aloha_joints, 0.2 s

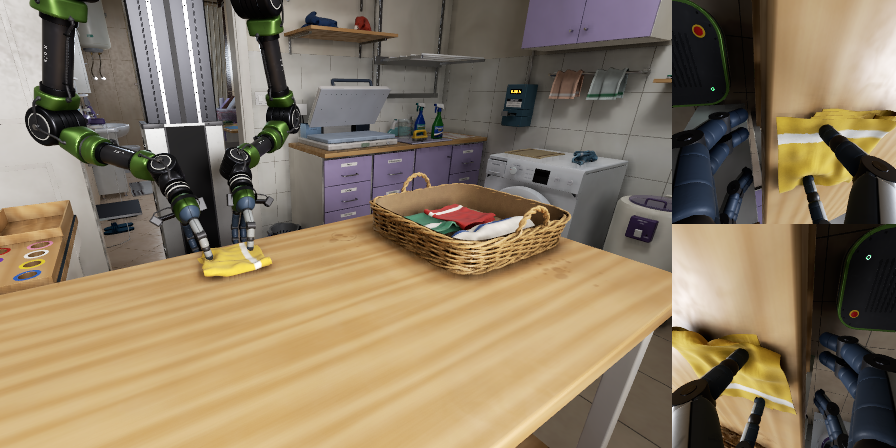R joints -43 -30 108 -56 -36 -100, 347 -62 880, 33 18 -92, -94 0 -34, 78, tips 0 -48 146, 12 47 147, -12 47 147. L joints -49 -27 106 -58 -43 -97, 348 40 880, 34 -16 -93, 94 0 34, 78, tips 0 48 145, 12 -47 146, -12 -47 146. Torso joints 773. Base. Camera 1187 -195 1263, -79 49 -36, 53 85 0
[-0.860, -0.472, 1.856, -1.012, -0.749, -1.697, 0.62, 0.000, 0.048, 0.145, 0.012, -0.047, 0.146, -0.012, -0.047, 0.146, -0.753, -0.522, 1.882, -0.980, -0.628, -1.744, 0.62, 0.000, -0.048, 0.146, 0.012, 0.047, 0.147, -0.012, 0.047, 0.147, 0.773, 0.000, 0.000, 0.000]

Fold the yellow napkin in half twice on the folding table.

[-0.980, -0.489, 1.777, -1.310, -0.809, -1.385, 0.59, 0.000, 0.045, 0.146, 0.012, -0.046, 0.146, -0.012, -0.047, 0.146, -0.868, -0.542, 1.805, -1.342, -0.671, -1.368, 0.60, 0.000, -0.047, 0.146, 0.012, 0.047, 0.147, -0.012, 0.047, 0.147, 0.772, 0.000, 0.000, 0.000]
